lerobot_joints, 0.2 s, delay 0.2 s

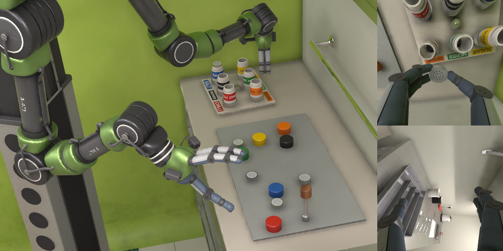R joints 9 -15 142 4 -88 -4, 532 -257 405, 98 -6 -20, 20 -2 98, 126, tips 0 -75 146, 12 74 147, -12 74 147. L joints 52 19 74 -32 -69 -123, 385 697 125, 0 -1 -100, -24 97 -1, 27, tips 0 21 144, 12 -22 146, -12 -24 146. Torso joints 753. Base. Camera 836 -1209 1246, -31 76 -57, 95 31 -10
{"right_j1.pos": 9.2, "right_j2.pos": -15.2, "right_j3.pos": 141.7, "right_j4.pos": 4.1, "right_j5.pos": -87.8, "right_j6.pos": -3.9, "right_grip.pos": 100, "right_thumb_x.pos": 0.0, "right_thumb_y.pos": -74.9, "right_thumb_z.pos": 145.6, "right_index_x.pos": 11.5, "right_index_y.pos": 73.7, "right_index_z.pos": 146.7, "right_middle_x.pos": -11.5, "right_middle_y.pos": 73.7, "right_middle_z.pos": 146.7, "left_j1.pos": 52.2, "left_j2.pos": 19.1, "left_j3.pos": 74.3, "left_j4.pos": -32.3, "left_j5.pos": -68.8, "left_j6.pos": -122.6, "left_grip.pos": 21, "left_thumb_x.pos": 0.0, "left_thumb_y.pos": 21.0, "left_thumb_z.pos": 144.0, "left_index_x.pos": 11.5, "left_index_y.pos": -22.4, "left_index_z.pos": 146.2, "left_middle_x.pos": -11.5, "left_middle_y.pos": -24.0, "left_middle_z.pos": 146.3, "t1.pos": 752.6, "forward.pos": 0.0, "left.pos": 0.0, "turn_left.pos": 0.0}

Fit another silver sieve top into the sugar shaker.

{"right_j1.pos": 9.2, "right_j2.pos": -15.2, "right_j3.pos": 141.7, "right_j4.pos": 4.1, "right_j5.pos": -87.7, "right_j6.pos": -3.8, "right_grip.pos": 100, "right_thumb_x.pos": 0.0, "right_thumb_y.pos": -74.8, "right_thumb_z.pos": 145.6, "right_index_x.pos": 11.5, "right_index_y.pos": 73.6, "right_index_z.pos": 146.8, "right_middle_x.pos": -11.5, "right_middle_y.pos": 73.6, "right_middle_z.pos": 146.8, "left_j1.pos": 63.4, "left_j2.pos": 25.3, "left_j3.pos": 68.5, "left_j4.pos": -30.4, "left_j5.pos": -66.6, "left_j6.pos": -127.2, "left_grip.pos": 9, "left_thumb_x.pos": 0.0, "left_thumb_y.pos": -2.7, "left_thumb_z.pos": 133.9, "left_index_x.pos": 11.5, "left_index_y.pos": -0.4, "left_index_z.pos": 138.2, "left_middle_x.pos": -11.5, "left_middle_y.pos": -2.0, "left_middle_z.pos": 138.3, "t1.pos": 752.6, "forward.pos": 0.1, "left.pos": 0.1, "turn_left.pos": 0.0}
